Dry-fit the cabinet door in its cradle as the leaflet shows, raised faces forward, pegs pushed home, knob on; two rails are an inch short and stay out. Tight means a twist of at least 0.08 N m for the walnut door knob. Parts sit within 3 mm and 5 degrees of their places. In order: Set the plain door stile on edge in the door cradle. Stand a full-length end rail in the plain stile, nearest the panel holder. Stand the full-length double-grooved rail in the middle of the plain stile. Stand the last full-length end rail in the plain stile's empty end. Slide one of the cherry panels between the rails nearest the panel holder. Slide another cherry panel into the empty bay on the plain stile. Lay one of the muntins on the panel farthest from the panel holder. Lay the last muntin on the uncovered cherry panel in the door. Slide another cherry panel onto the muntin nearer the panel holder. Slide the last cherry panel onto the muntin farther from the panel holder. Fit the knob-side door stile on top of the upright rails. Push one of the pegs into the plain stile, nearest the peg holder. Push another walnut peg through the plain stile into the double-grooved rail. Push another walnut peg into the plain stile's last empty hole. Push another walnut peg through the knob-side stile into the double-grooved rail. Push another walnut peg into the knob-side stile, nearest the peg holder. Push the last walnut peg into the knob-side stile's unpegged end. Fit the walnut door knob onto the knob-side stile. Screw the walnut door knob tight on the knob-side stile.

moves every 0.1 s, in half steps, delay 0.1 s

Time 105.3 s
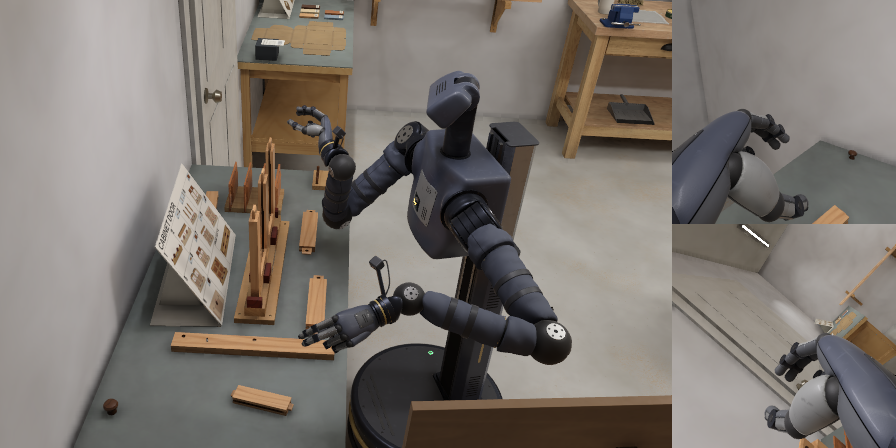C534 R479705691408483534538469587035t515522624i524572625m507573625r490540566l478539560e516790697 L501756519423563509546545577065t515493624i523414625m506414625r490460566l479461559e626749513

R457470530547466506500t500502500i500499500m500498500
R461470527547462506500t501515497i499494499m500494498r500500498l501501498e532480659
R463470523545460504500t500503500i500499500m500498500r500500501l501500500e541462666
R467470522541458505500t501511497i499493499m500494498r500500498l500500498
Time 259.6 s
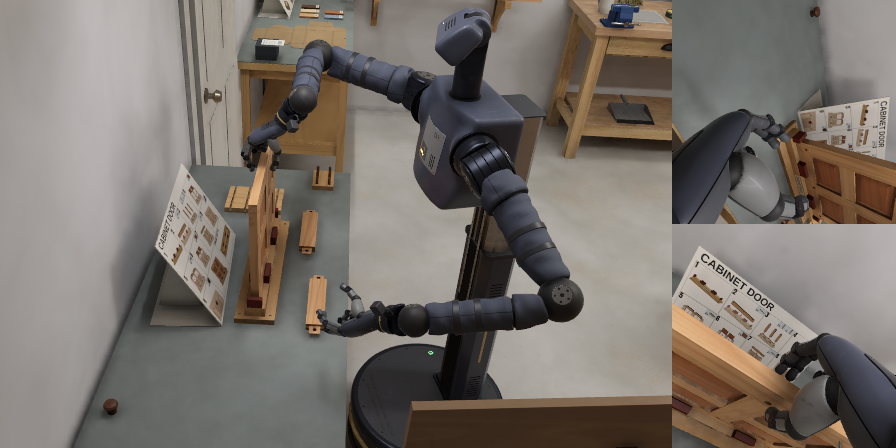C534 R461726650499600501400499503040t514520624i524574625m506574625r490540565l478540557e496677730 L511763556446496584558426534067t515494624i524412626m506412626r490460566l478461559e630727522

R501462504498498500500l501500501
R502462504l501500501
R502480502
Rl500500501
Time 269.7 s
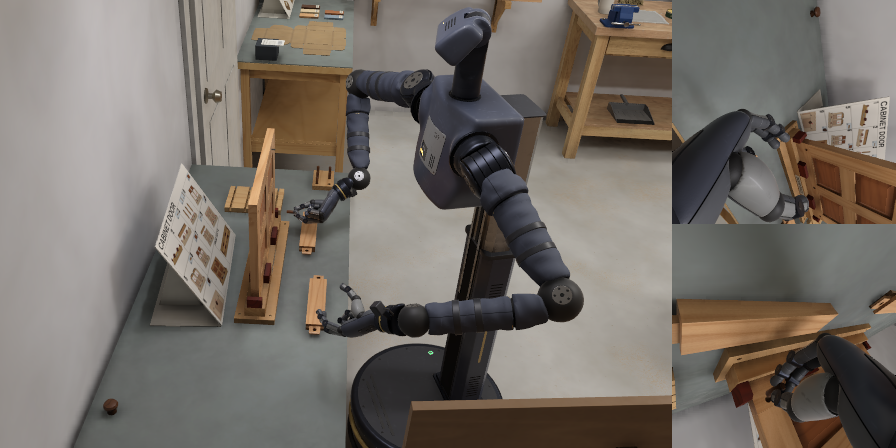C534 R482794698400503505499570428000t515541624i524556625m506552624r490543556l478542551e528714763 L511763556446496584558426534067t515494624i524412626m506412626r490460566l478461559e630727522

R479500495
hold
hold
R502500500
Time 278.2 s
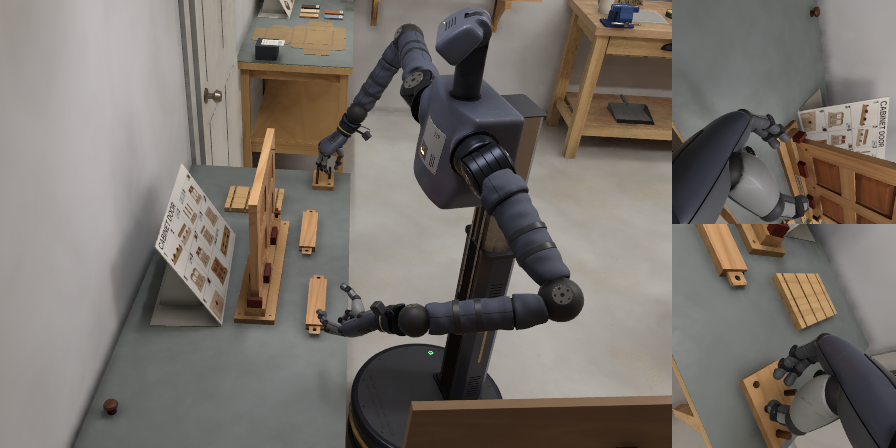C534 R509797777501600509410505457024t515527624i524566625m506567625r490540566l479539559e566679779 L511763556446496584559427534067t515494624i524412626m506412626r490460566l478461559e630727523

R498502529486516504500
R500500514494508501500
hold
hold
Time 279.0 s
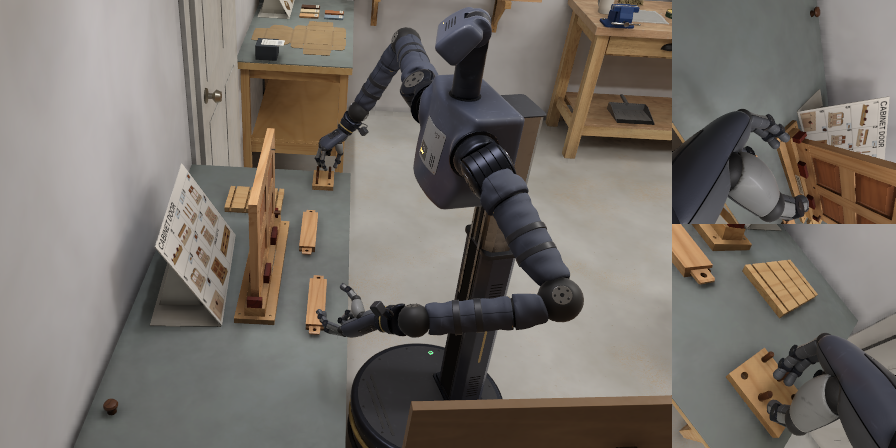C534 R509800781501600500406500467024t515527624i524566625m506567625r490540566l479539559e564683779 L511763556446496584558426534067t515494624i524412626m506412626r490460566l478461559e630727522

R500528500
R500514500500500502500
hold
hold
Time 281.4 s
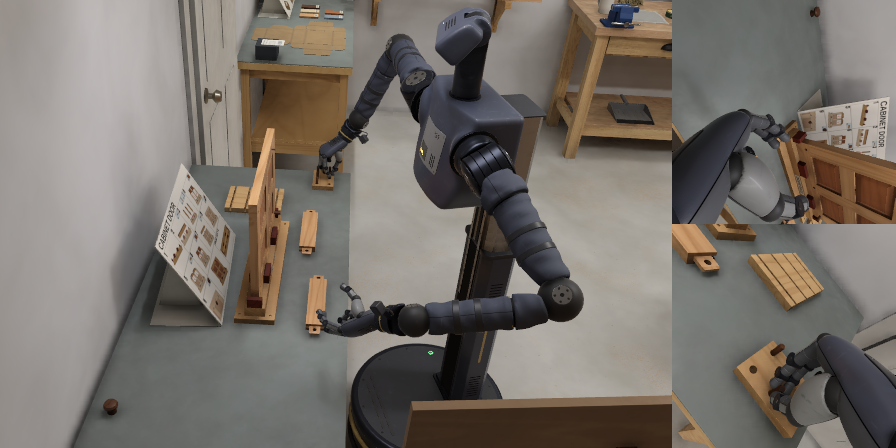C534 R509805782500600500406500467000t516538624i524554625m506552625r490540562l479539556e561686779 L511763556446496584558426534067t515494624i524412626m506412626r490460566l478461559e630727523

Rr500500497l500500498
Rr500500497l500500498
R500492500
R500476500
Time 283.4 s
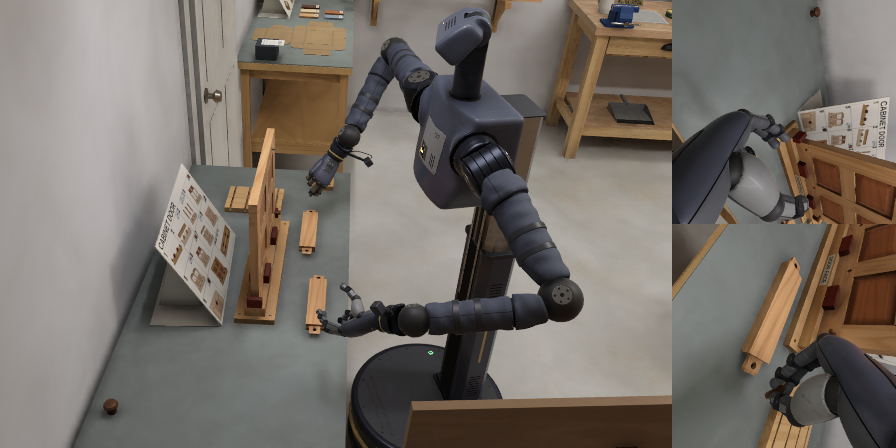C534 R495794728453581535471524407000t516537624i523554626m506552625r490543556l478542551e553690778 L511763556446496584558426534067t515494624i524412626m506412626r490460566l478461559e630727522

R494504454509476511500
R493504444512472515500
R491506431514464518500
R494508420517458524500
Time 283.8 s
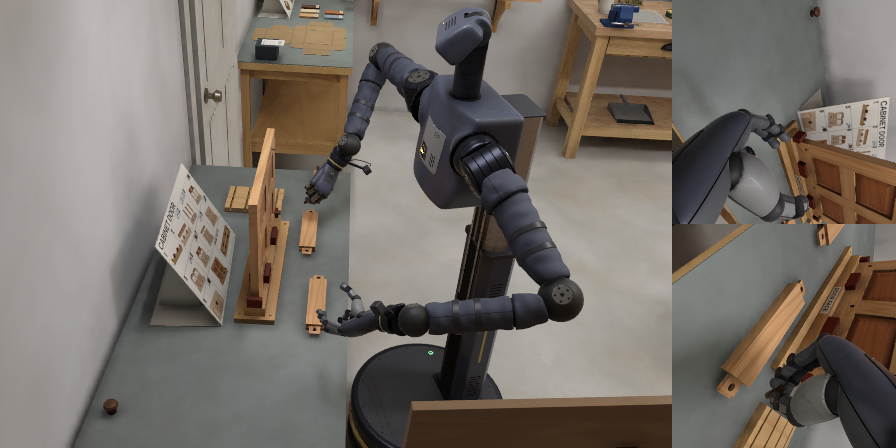C534 R493794716438572531488530405000t516537624i523554626m506552625r490543556l478542551e543695775 L511763556446496584558427534067t515494624i524412626m506412626r490460566l478461559e630727522

R497508412520454528500
R496506408520456530500e441550465
R497504414520462528500e451554464
R496504424517468524500
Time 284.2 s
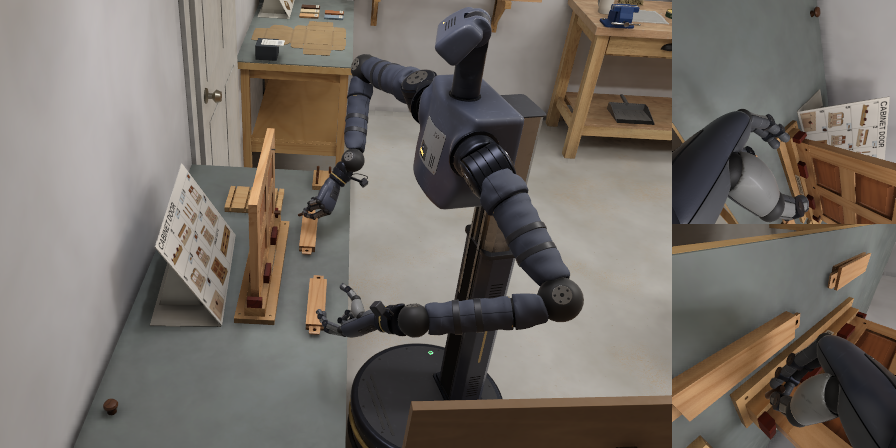C534 R491795696417553516511544411000t516537624i523554626m506552625r490543556l478542551e530705767 L511763556446496584558426534067t515494624i524412626m506412626r490460566l478461559e630727522

R496502436513476521500
R496502450508484517500
R494502450508486519500
R488500435511486523500
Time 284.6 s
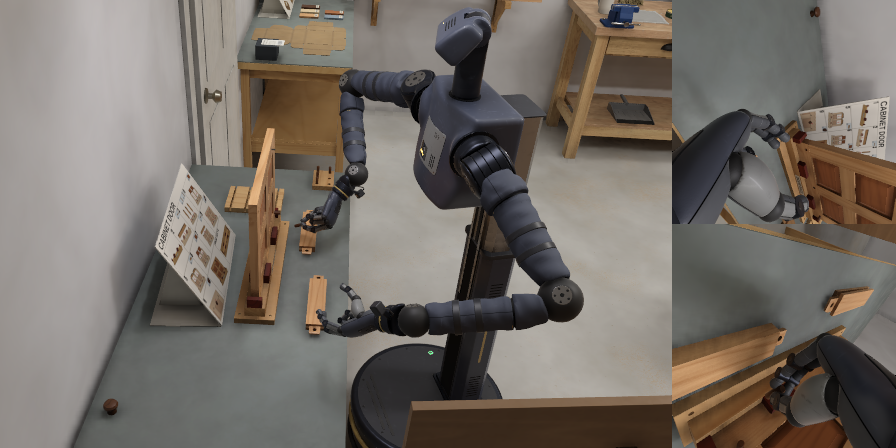C534 R490795682408538505517554418000t516537624i523554626m506552625r490543556l478542551e522713759 L511763556446496584558426534067t515494624i524412626m506412626r490460566l478461559e630727522

R482502418514488529500
R476504404516494532500e446566404
R472502403514498534500e450564393
R471502411512500531500
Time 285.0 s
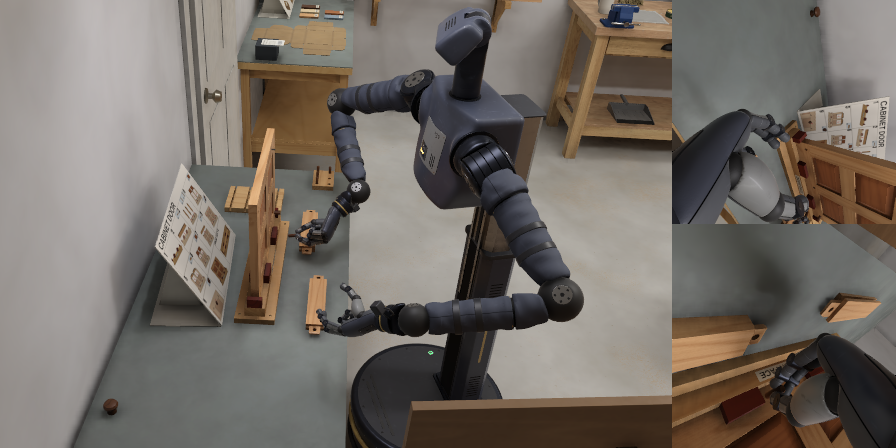C534 R485795663401516501510565425000t516537624i523554626m506552625r490543556l478542551e511727739 L511763556446496584558426534067t515494624i524412626m506412626r490460566l478461559e630727522

R471502433509500523500
R469500462506500513500t499509497m500497499
R474498483503500506500
R487500496500500502500
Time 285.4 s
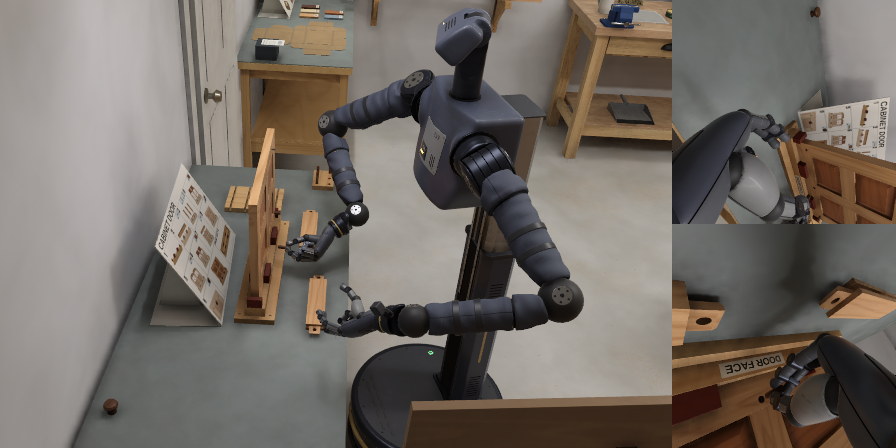C534 R478794650400500502499571429000t515537624i523554626m506552625r490543556l478542551e508732728 L511763556446496584558426534067t515494624i524412626m506412626r490460566l478461559e630727522

hold
hold
hold
R494498501500498498500
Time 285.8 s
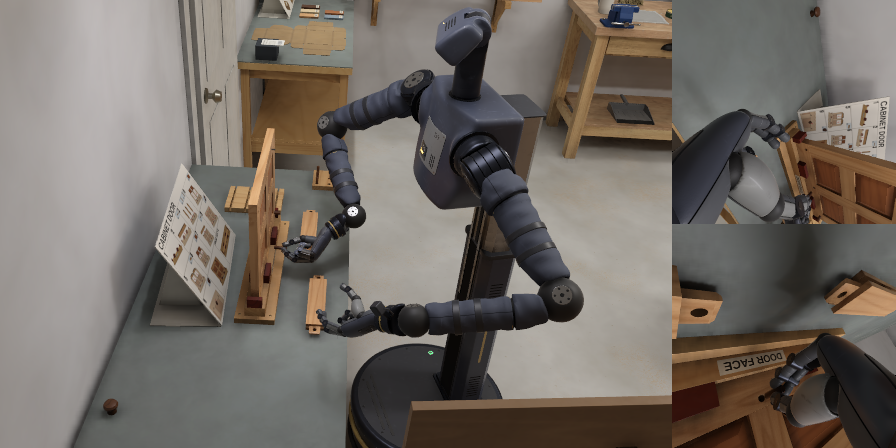C534 R477795650400500502498571429000t515537624i523553626m507552625r490543556l478542551e508732728 L511763556446496584558426534067t515494624i524412626m506412626r490460566l478461559e630727522

R488498502499496496500
R488498502501496496500
R488498502501496496500
R488500502
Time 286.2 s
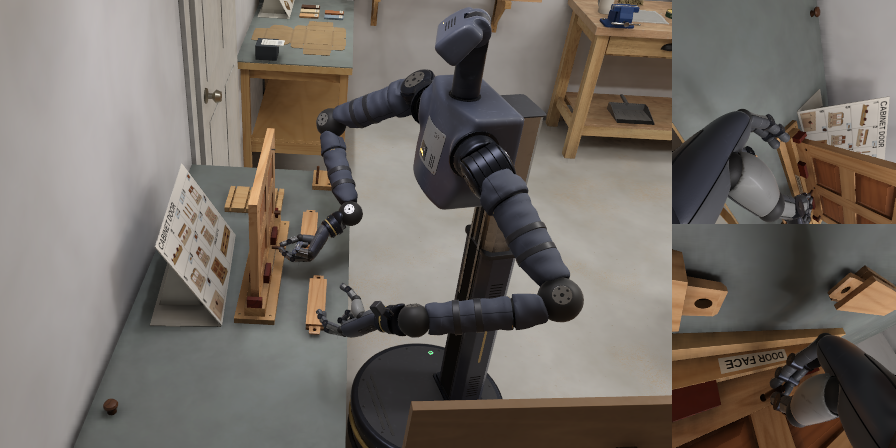C534 R475794650400503499503571430000t515537624i523553626m507552625r490543556l478542551e507730730 L511763556446496584558426534067t515494624i524412626m506412626r490460566l478461559e630727522

R490500501
R492500499
R490500501
R490500501
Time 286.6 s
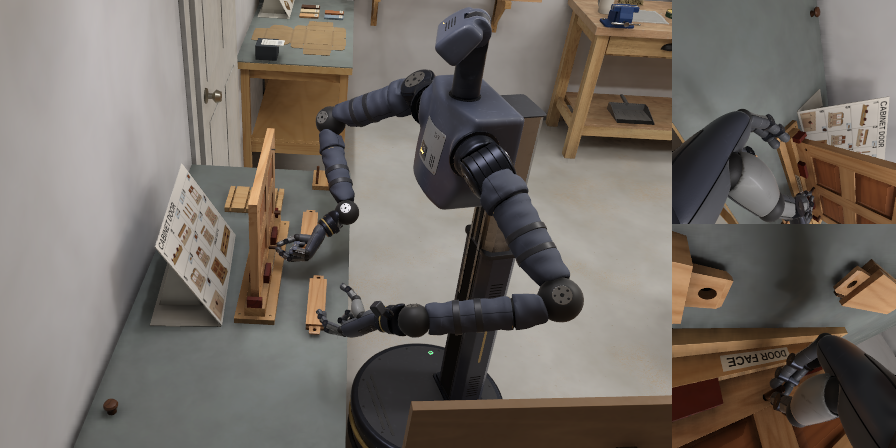C534 R473794650400503499503571430000t515537624i523553626m507552625r490543556l478542551e507729730 L511763556446496584558426534067t515494624i524412626m506412626r490460566l478461559e630727522

R492500501
R494500499
hold
R500498500
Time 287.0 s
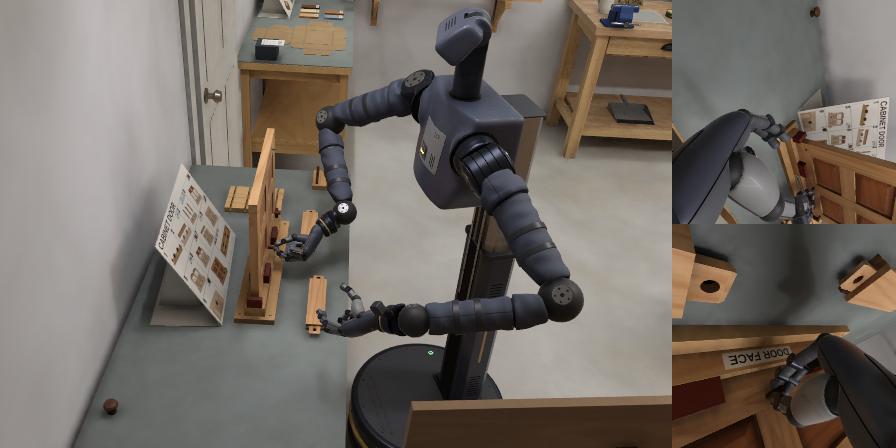C534 R471794650400503499503571430000t515537624i523553626m507552625r490543556l478542551e507729730 L511763556446496584558426534067t515494624i524412626m506412626r490460566l478461559e630727522

hold
hold
R496500501t501508498m499496498
R492500501
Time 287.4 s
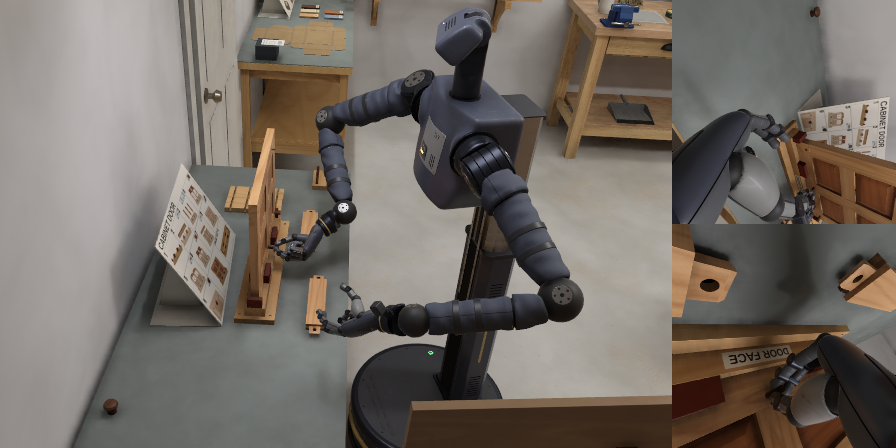C534 R471794650400503499503571430000t515537624i523553626m506552625r490543556l478542551e507729730 L511763556446496584558426534067t515494624i524412626m506412626r490460566l478461559e630727522

R490500501500498500500
R490500501t500510497i499493498m500495498e494490499
R490500501t500508498i499494498m500496499
R490500499t500506498i499495498m500497499
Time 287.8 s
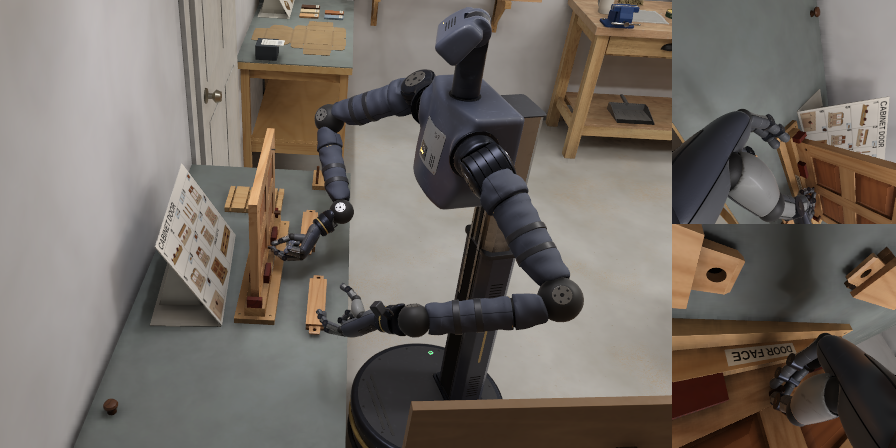C534 R469794650400503498504571430000t515537624i524553626m506552626r490543556l478542551e506727730 L511763556446496584558426534067t515494624i524412626m506412626r490460566l478461559e630727522

R490500501t501507498m500496498
R492500501
R494500501
Rt500508497i499495498m500496498
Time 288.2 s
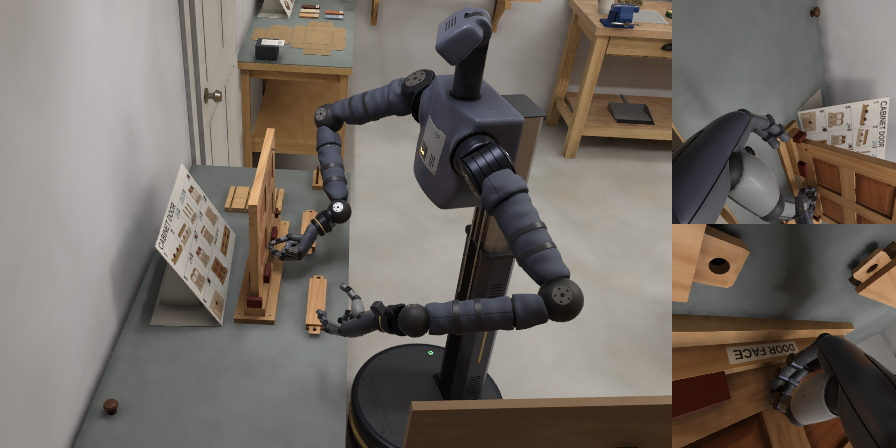C534 R468794650400503498504571430000t516537624i524553625m506551625r490543556l478542551e506727730 L511763556446496584559427534067t515494624i524412626m506412626r490460566l478461559e630727523

Rt500509497
Rt501511496i498494498m500495497
hold
Rt500506498i499499499m500500499r500499502l500499501
Rt499497500i500507500m500509500r500498506l500499503
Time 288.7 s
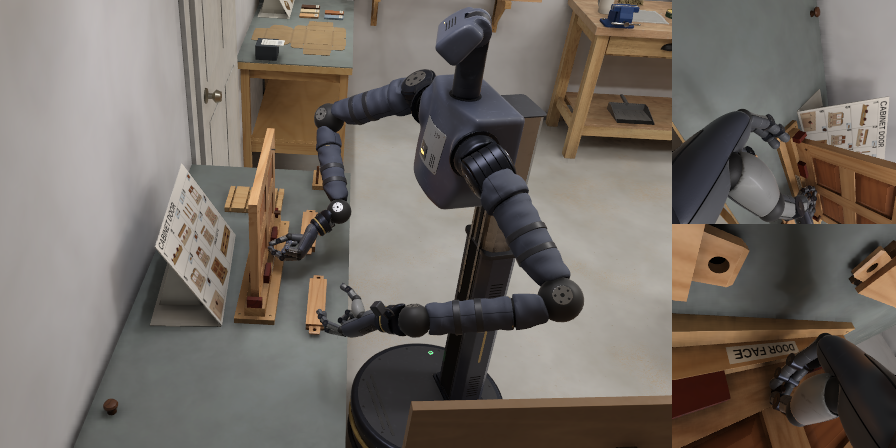C534 R468794650400503498504571430000t516537624i524553626m507551625r490543556l478542551e506727730 L511763556446496584559427534067t515494624i524412626m506412626r490460566l478461559e630727523

Rt499491500i501513500m500514500r500499506l501497506
Rt499489501i500512500m500515501r500499504l501498507
Rt499489501r500500502
Rt500490501m500503501r500500502
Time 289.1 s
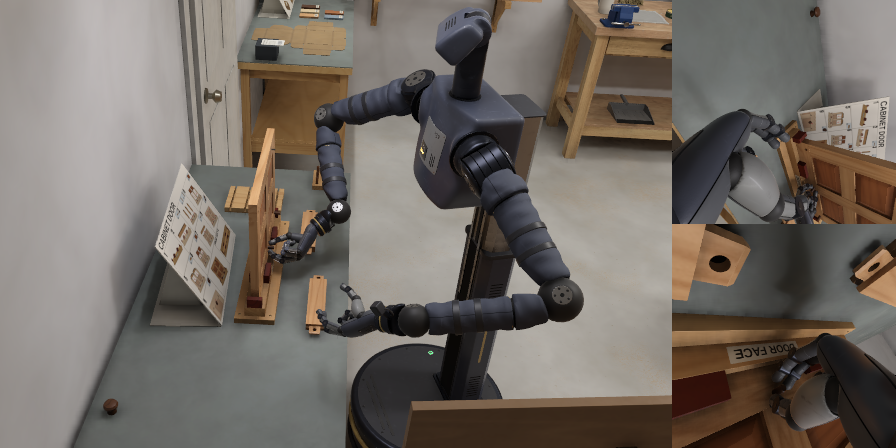C534 R467794650400503498504571430019t515532624i524565625m506566625r490541562l479539558e506727730 L511763556446496584558426534067t515494624i524412626m506412626r490460566l478461559e630727523

Rt500492501r500500502
Rt500493501m500499500r500500502
hold
R500498502r500500501
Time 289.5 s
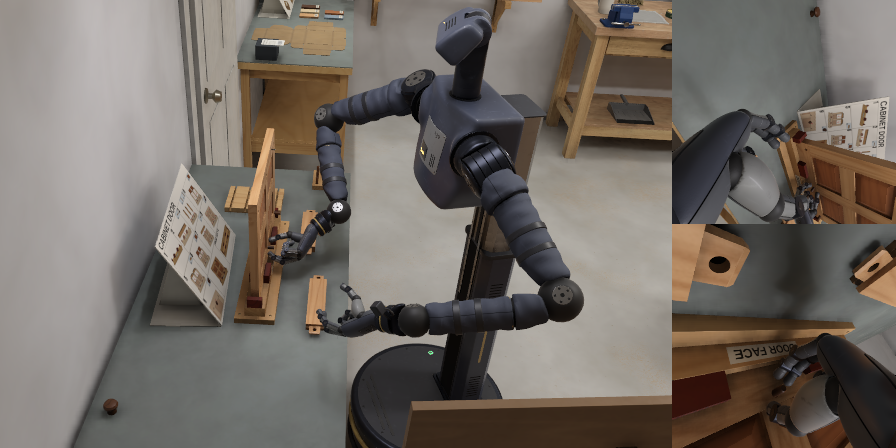C534 R468794650400503498504571430027t515525624i524567625m506567626r490541564l479539559e506727730 L511763556446496584559426534067t515494624i524412626m506412626r490460566l478461559e630727523

R521498505496502499500t500497501r500499501
R539498509492504497500t500499500
R543496519483510496500t500504500r500499501
R534492530475518495500
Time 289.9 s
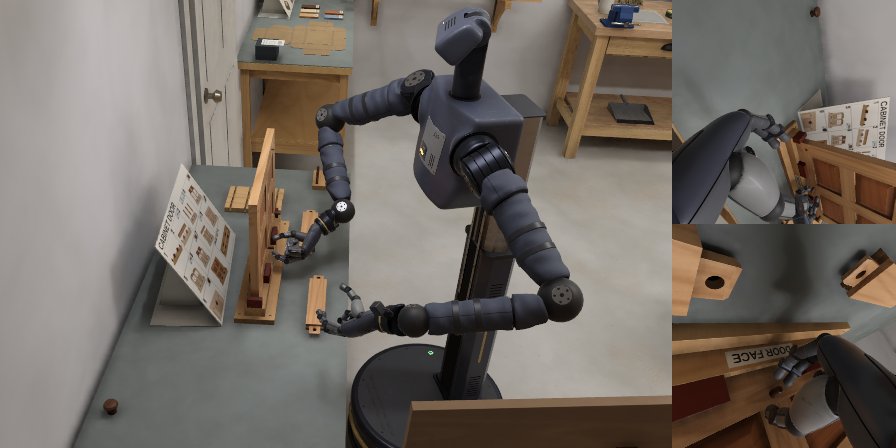C534 R473794652400505501503567426029t515523625i524567625m506567625r490540565l479539559e509729733 L511763556446496584558426534067t515494624i524412626m506412626r490460566l478461559e630727523

R531492540465526492500t500504500e529510535
R533492552456530489500e536506544
R532492564454530488500e543500557
R532492577454528488500e546490563
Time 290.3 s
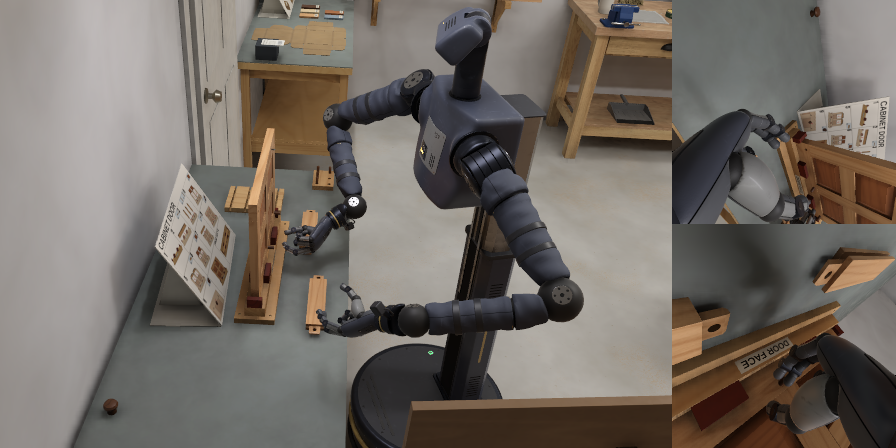C534 R480793663403515518491544411025t515527625i524567625m506567625r490540566l479539559e516730743 L511763556446496584558426534067t515494624i524412626m506412626r490460566l478461559e630727523

R526494577458524489500e544478563
R517498572466520488500e539472556
R511500559475514491500
R508502547481510494500
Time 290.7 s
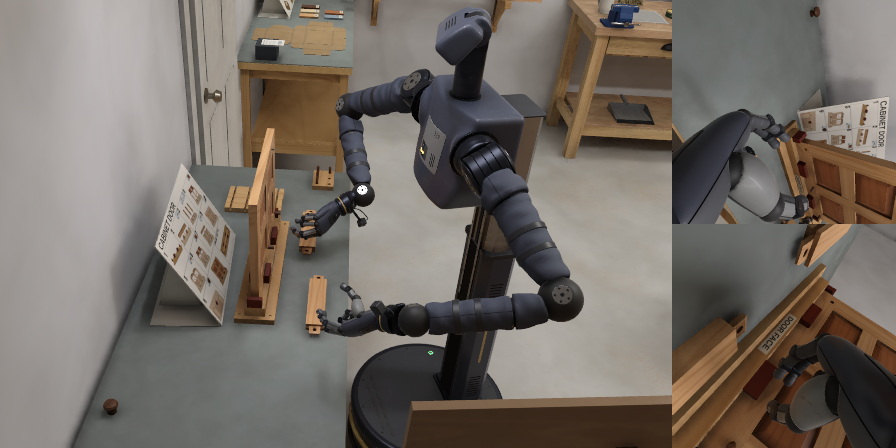C534 R485792680409531527478519404025t515527625i524567625m506567625r490540566l479539559e525724755 L511763556446496584559427534067t515494624i524412626m506412626r490460566l478461559e630727523

R507502554483510492500
R509500569478512489500
R509500590478514483500
R507500604479516478500
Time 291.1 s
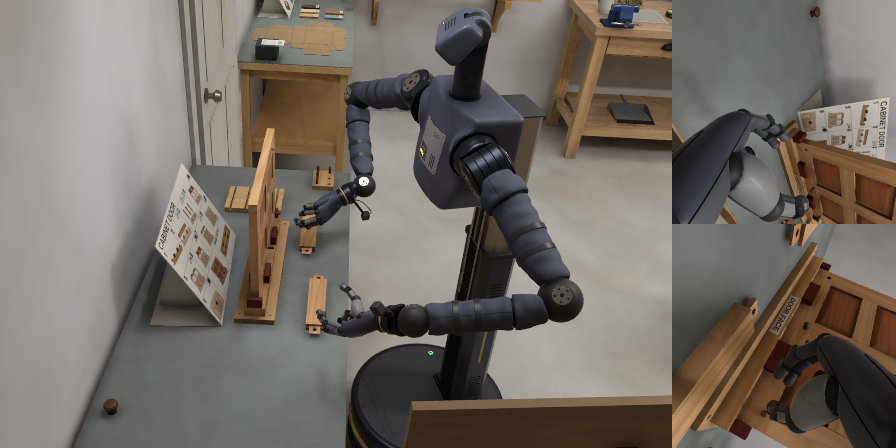C534 R487793693414542529471506405025t515527625i524567625m506567625r490540566l479539559e533715765 L511763556446496584558426534067t515494624i524412626m506412626r490460566l478461559e630727523

R506500608483516476500
R504500608487516475500
R502498609491520473500
R504496608494524469500
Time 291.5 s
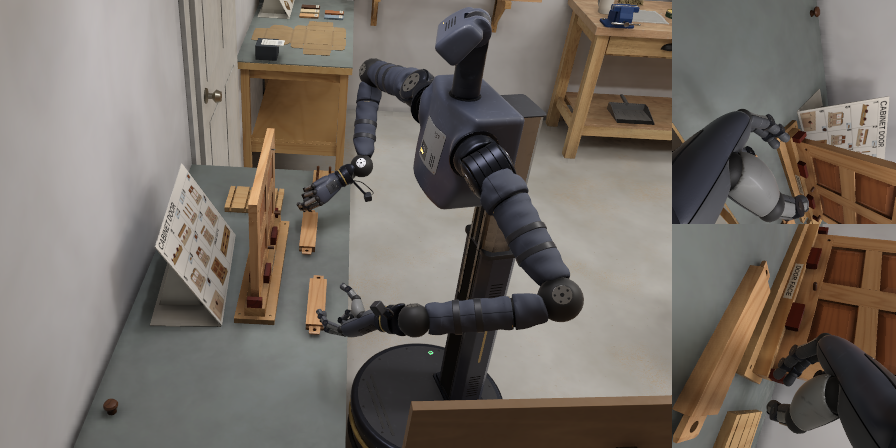C534 R489794717428561533459501409025t515527625i524567625m506567625r490540566l479539559e545699775 L511763556446496584559426534067t515494624i524412626m506412626r490460566l478461559e630727523

R507494606498528466500
R509490606502532466500
R513490603501536464500
R517490601500540466500
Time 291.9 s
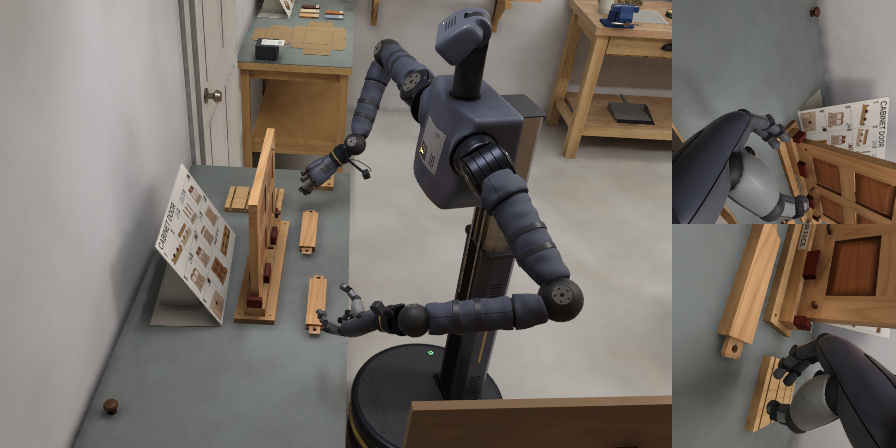C534 R491793742455577546441513420025t515527625i524567625m506567625r490540566l479539559e555686778 L511763556446496584559426534067t515494624i524412626m506412626r490460566l478461559e630727523

R519492588496538472500e533470504
R519496574493534479500
R517498558492528485500
R518500548491524489500
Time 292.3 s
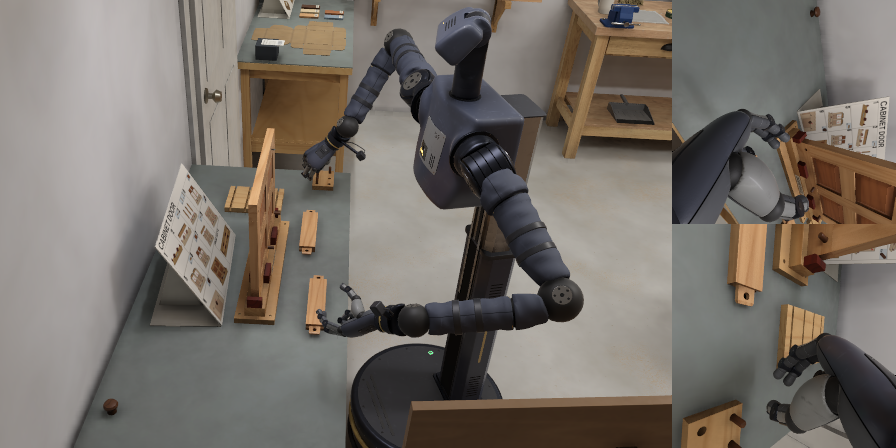C534 R496792760484585551426524437025t515527625i524567625m506567625r490540566l479539559e560680779 L511763556446496584559426534067t515494624i524412626m506412626r490460566l478461559e630727523

R519502554485526492500
R525506569477530493500
R530510581465532496500
R533514587456530502500
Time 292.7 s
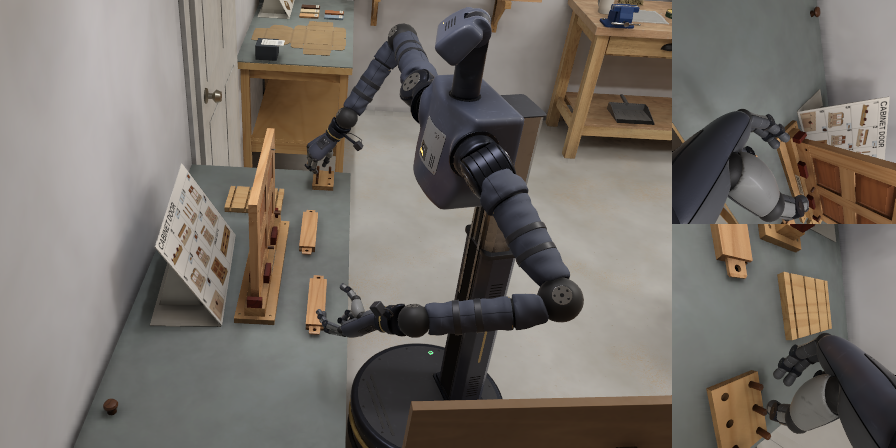C534 R501793773499592539416520451025t515527625i524567625m506567625r490540566l479539559e564676779 L511763556446496584558426534067t515494624i524412626m506412626r490460566l478461559e630727523

R532516581454526504500
R529514569458522505500
R520512550467516506500
R512508533478510505500
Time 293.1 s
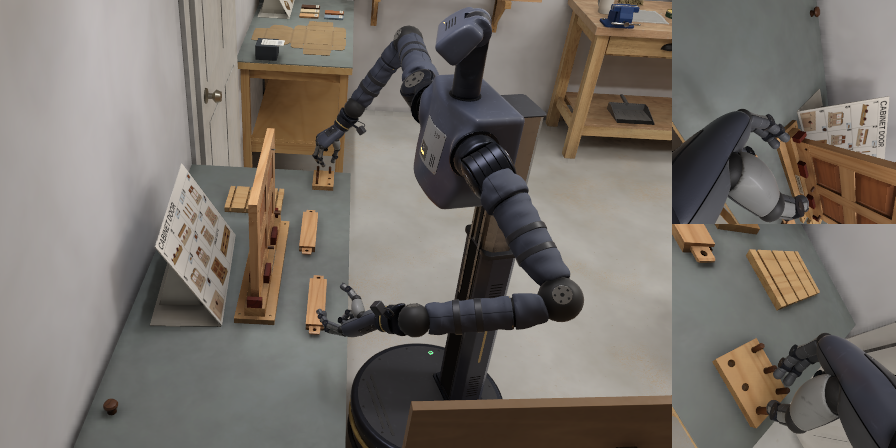C534 R508796789501600508407504464025t515527625i524567625m506567625r490540566l479539559e566681779 L511763556446496584559427534067t515494624i524412626m506412626r490460566l478461559e630727522

R506504515490504501500
hold
R502500500
R500500500500500500500
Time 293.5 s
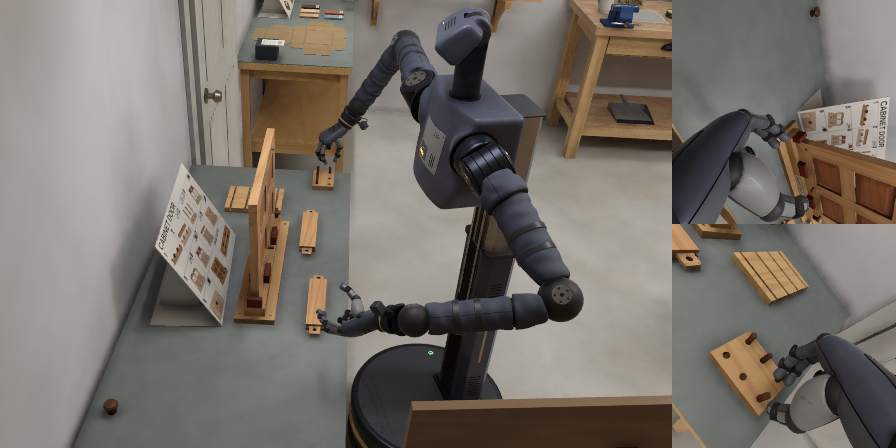C534 R509797792500600500406500466025t515527625i524567625m506567625r490540566l479539559e565682779 L511763556446496584558426534067t515494624i524412626m506412626r490460566l478461559e630727522

hold
R500500500
R502502500
R504520499
R504536499
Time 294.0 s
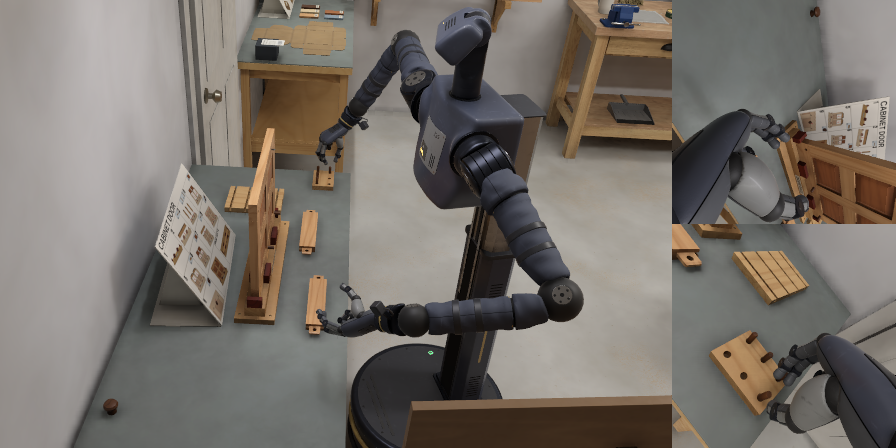C534 R510799792500600500406500466025t515527625i524567625m506567625r490540566l479539559e564684779 L511763556446496584559426534067t515494624i524412626m506412626r490460566l478461559e630727522

R502536498e467520496
R500528500
R500516500
hold
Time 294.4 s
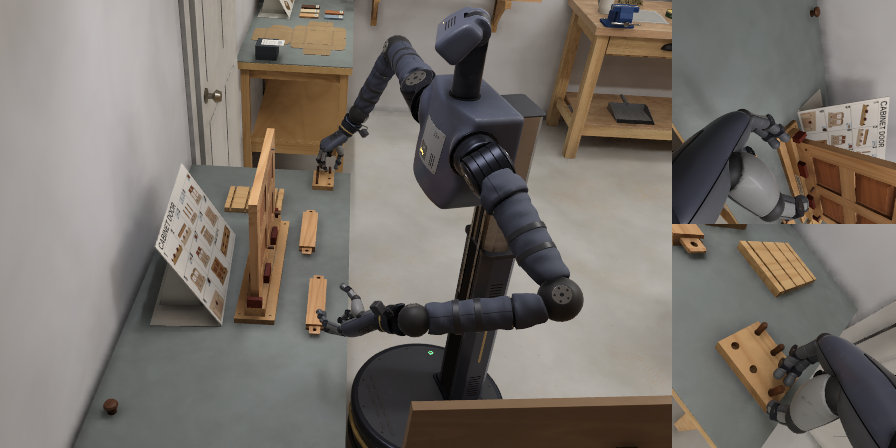C534 R509805792500600500406500466025t515527625i524567625m506567625r490540566l479539559e558687779 L511763556446496584558426534067t515494624i524412626m506412626r490460566l478461559e630727523

hold
hold
hold
Rt500506500i500495500m500495500
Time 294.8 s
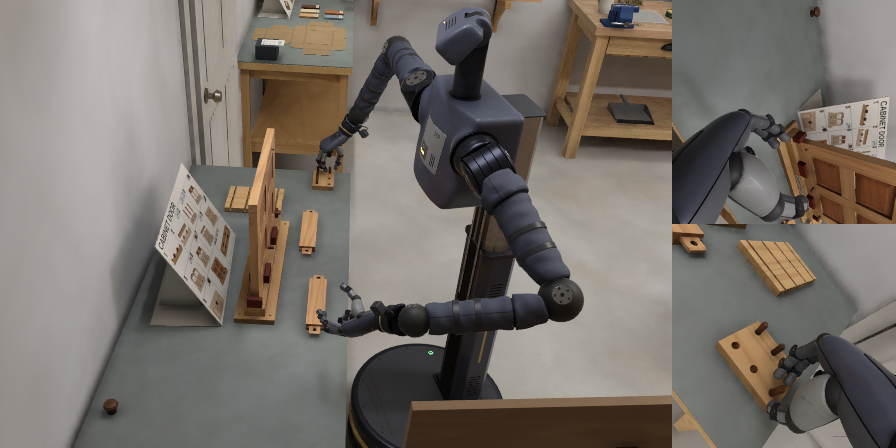C534 R510805792500600500406500466025t515527625i524567625m506567625r490540566l479539559e559687779 L511763556446496584558426534067t515494624i524412626m506412626r490460566l478461559e630727523

hold
Rt500506500i500495500m500495500
Rt500506500i500495500m500494500
Rt500506500i500495500m500495500
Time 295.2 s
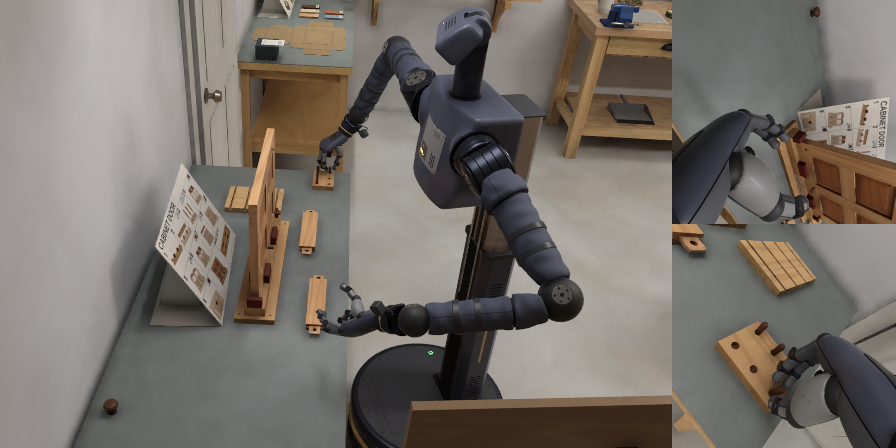C534 R510805792500600500406500466012t515534625i524561625m506560626r490540566l479539559e559687779 L511763556446496584558426534067t515494624i524412626m506412626r490460566l478461559e630727523

Rt500506500i500495500m500494500
Rt500506500i500494500m500494500
Rt500501500i500494500m500494500
Rt500506498i499498499m500498499
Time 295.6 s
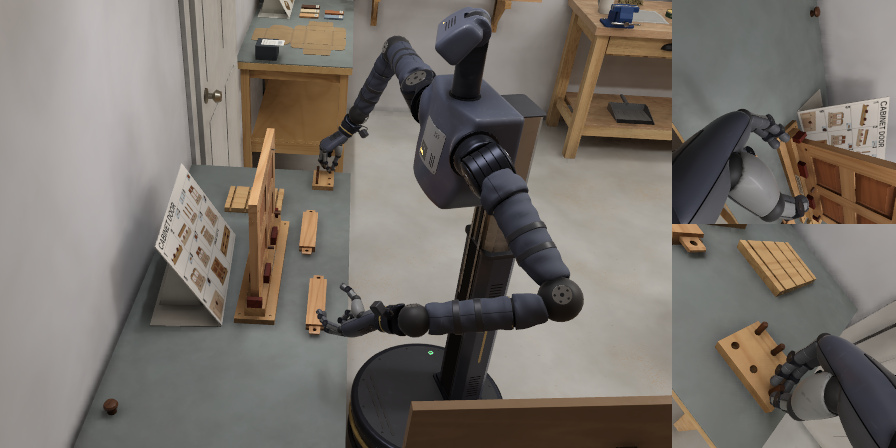C534 R510805792500600500406500466002t515538626i525555626m507554626r490540566l479539559e559687779 L511763556446496584558426534067t515494624i524412626m506412626r490460566l478461559e630727523

Rt501511496i499498498m499498497r500501498l500501499
Rt501516494i498497498m499497497r500500497l501500497
Rm499495497
Rt501511496i498492497m500496498r500500497l501501497
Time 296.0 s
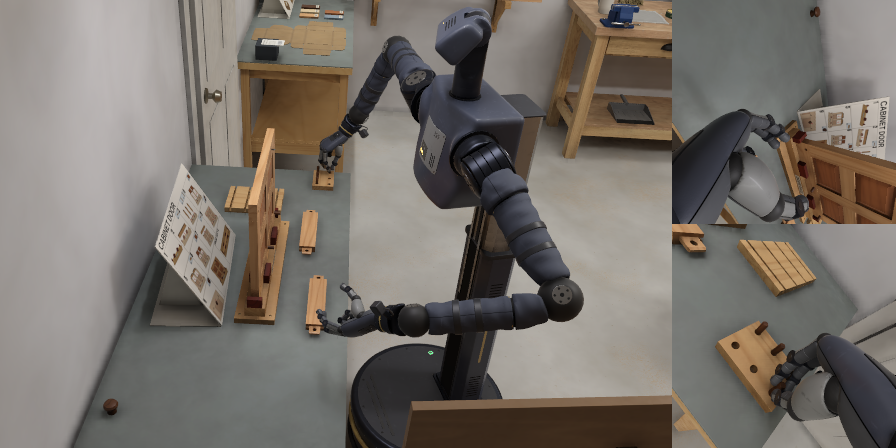C534 R510805792500600500406500466000t515543624i524558626m506553624r490540563l479539557e559687779 L511763556446496584558426534067t515494624i524412626m506412626r490460566l478461559e630727523

Rt501505498i498492497m501499499r500500497l501500497
Rm501500500l500500498
Rr500500497l500500498
Ri499494498m500501501l500501498
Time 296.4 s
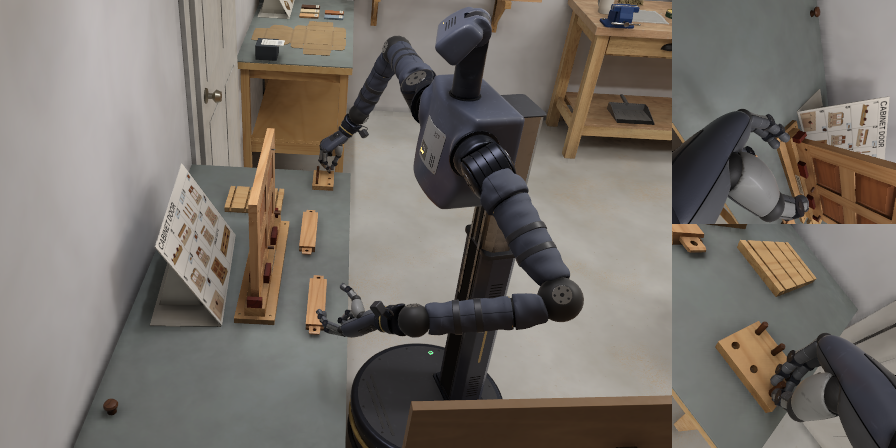C534 R510805792500600500406500466000t515542624i524557626m506552624r490540560l479539554e559687779 L511763556446496584558426534067t515494624i524412626m506412626r490460566l478461559e630727523

R500492500
R500476500i498493497r500501498
R502464498t501507498i498495498m500499499l500501499
R501460494502498500500
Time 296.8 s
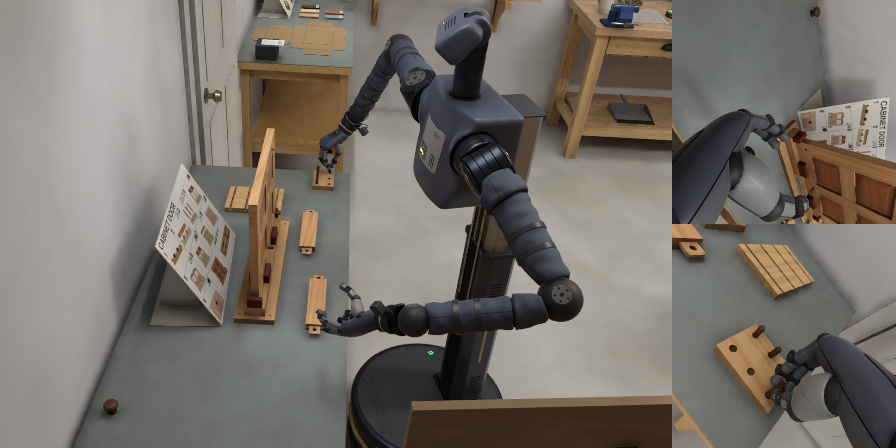C534 R510801791500600500406500466000t515542624i524558626m506552624r490541558l479540552e562684779 L511763556446496584558426534067t515494624i524412626m506412626r490460566l478461559e630727523

R497468480504490499500r499501499
R493484459506480501500
R489494433510470501500
R487496413514462502500
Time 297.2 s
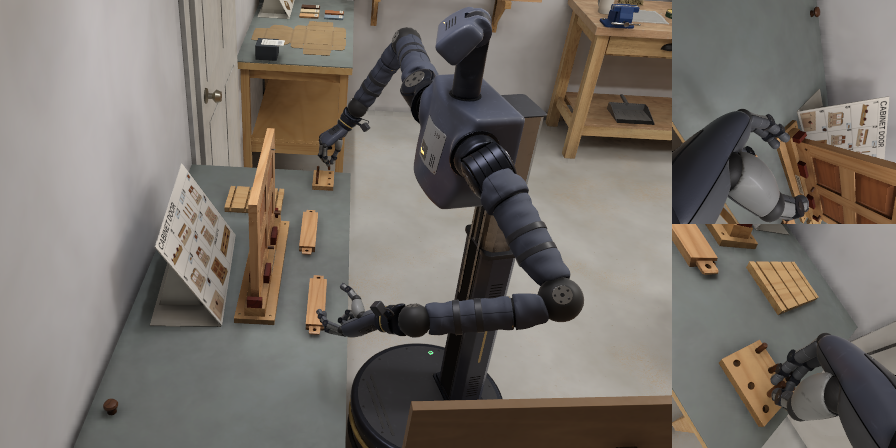C534 R508796783499600506412502453000t515542624i524558626m506552624r490542557l479541552e566680779 L511763556446496584558426534067t515494624i524412626m506412626r490460566l478461559e630727523

R485494399517456504500
R485494395517454506500
R486496393519454508500
R486498393521454509500
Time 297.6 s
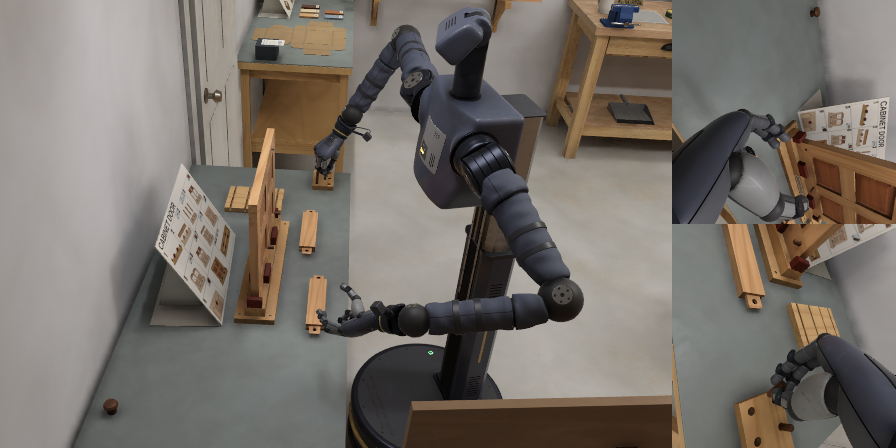C534 R505795760490598518432507427000t515542624i524558626m506552624r490542557l479541552e564678779 L511763556446496584558426534067t515494624i524412626m506412626r490460566l478461559e630727523

R484498393522454511500
R484498393522454515500
R484498393525456519500
R487498395525456521500
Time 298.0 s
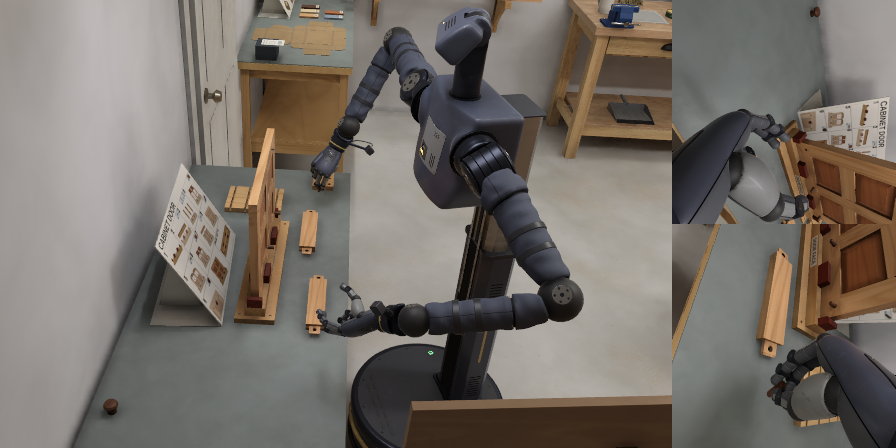C534 R501794737471591529460516410000t515542624i524558626m506552624r490542557l479541552e557682778 L511763556446496584558426534067t515494624i524412626m506412626r490460566l478461559e630727523

R489500395525456521500
R487502395523458523500t501508498i499493498r500501499l500501499
R489504397523460525500t500507498i499494498m500499500
R489504397524460527500
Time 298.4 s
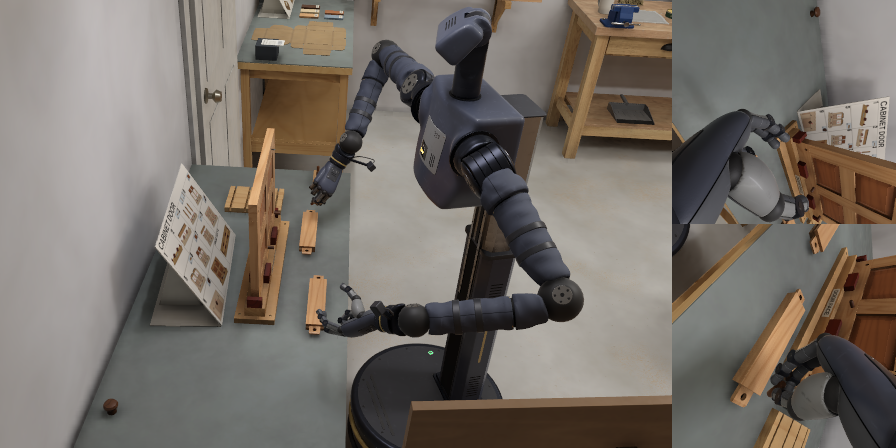C534 R498794714446578531486529405000t515543624i525558626m506552624r490542556l478542551e547695776 L511763556446496584558426534067t515494624i524412626m506412626r490460566l478461559e630727523

R491504396522460528500
R493504396520462528500t501506498
R494504402517466526500
R495504412513472525500
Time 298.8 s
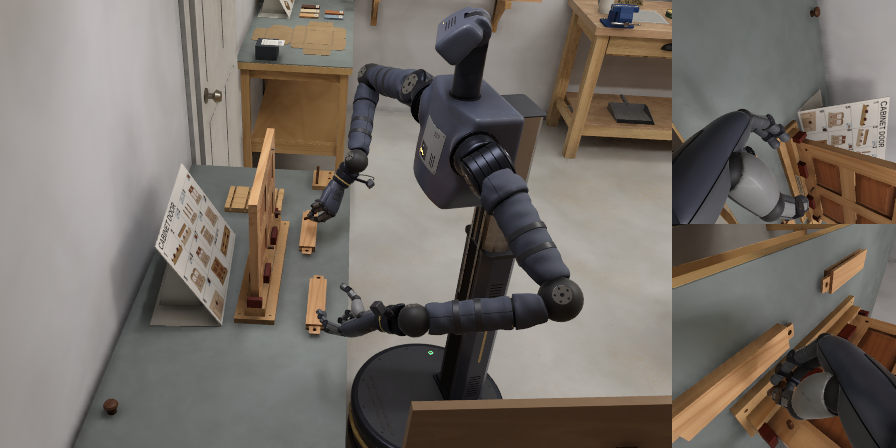C534 R495794691423559523506542410000t515543624i525558626m506552624r490542556l478542551e537713768 L511763556446496584558426534067t515494624i524412626m506412626r490460566l478461559e630727523

R495504430511478521500t501507497
R498504450506484513500t501506498
R498504456505486511500
R497504448506486513500
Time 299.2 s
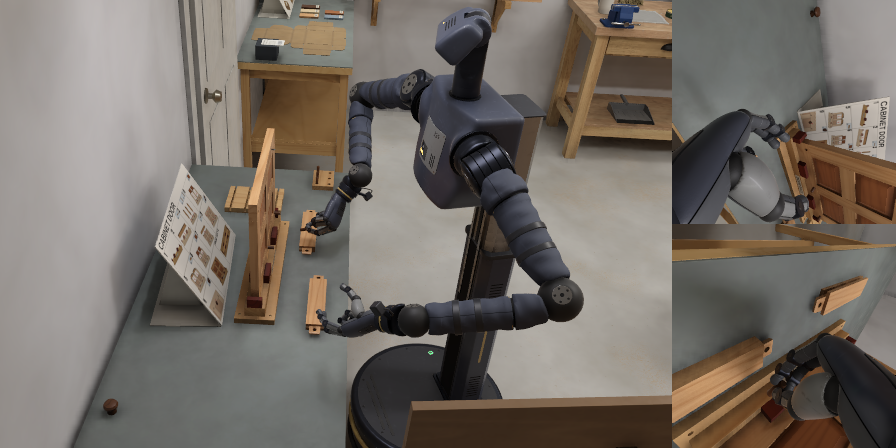C534 R494795678413548515512549414000t515543624i525558626m506552624r490542556l478542551e533723761 L511763556446496584558426534067t515494624i524412626m506412626r490460566l478461559e630727523

R493504432506484517500
R491504414507480523500
R490504403507480525500
R487504397507484523500
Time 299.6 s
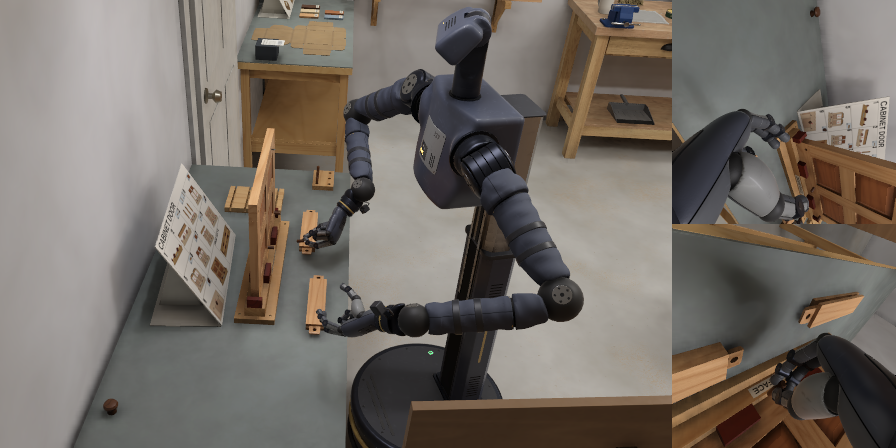C534 R492795659405532505515556418000t515543624i525558626m506552624r490542556l478542551e528736749 L511763556446496584558426534067t515494624i524412626m506412626r490460566l478461559e630727523

R485502397507488521500t501507497m500498499
R483502397507490521500
R481502398508494519500t501508497i498493498r500501500
R477500398508496517500t501509497
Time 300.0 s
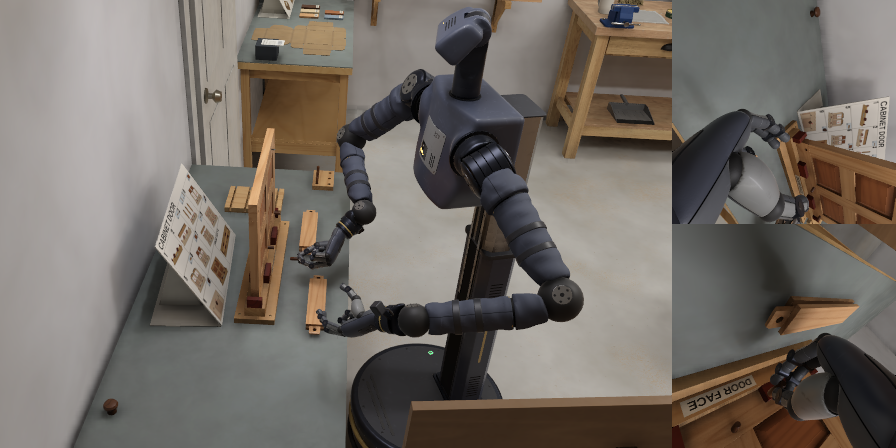C534 R488795636401516499511563423000t515543623i525558626m506551623r490543556l478542551e524748728 L511763556446496584558426534067t515494624i524412626m506412626r490460566l478461559e630727523

R473498397508500517500e480528394
R471498399508502515500e482522387
R474500405510504513500i498492497e491516394
R475500414509504511500e498510404
